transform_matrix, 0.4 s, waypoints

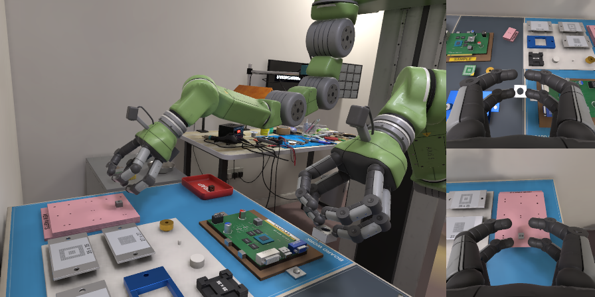R 757 -168 62, 71 -6 -71, -9 -100 0, 24, tips 18 -20 130, 18 20 131, -18 20 131, -18 -20 131. L 617 204 109, 74 -6 -67, -8 -100 0, 9, tips 18 13 131, 18 -13 131, -18 -16 132, -18 16 132. Base. Camera 948 415 289, -60 -77 -23, -80 60 7
right matrix: 0.703 -0.086 0.706 0.757 -0.064 -0.996 -0.058 -0.168 0.708 -0.004 -0.706 0.062; gripper: 0.024; thumb: 0.018 -0.020 0.130; index: 0.018 0.020 0.131; middle: -0.018 0.020 0.131; ring: -0.018 -0.020 0.131
left matrix: 0.666 -0.082 0.741 0.617 -0.054 -0.997 -0.062 0.204 0.744 0.001 -0.668 0.109; gripper: 0.009; thumb: 0.018 0.013 0.131; index: 0.018 -0.013 0.131; middle: -0.018 -0.016 0.132; ring: -0.018 0.016 0.132
base: 0.000 0.000 0.000

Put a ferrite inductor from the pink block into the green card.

right matrix: 0.703 -0.086 0.706 0.764 -0.064 -0.996 -0.058 -0.169 0.708 -0.004 -0.706 0.052; gripper: 0.014; thumb: 0.018 -0.014 0.128; index: 0.018 0.012 0.128; middle: -0.018 0.012 0.128; ring: -0.018 -0.012 0.127
left matrix: 0.666 -0.082 0.741 0.616 -0.054 -0.997 -0.062 0.204 0.744 0.002 -0.668 0.109; index: 0.018 -0.013 0.130; middle: -0.018 0.013 0.109; ring: -0.018 -0.013 0.109
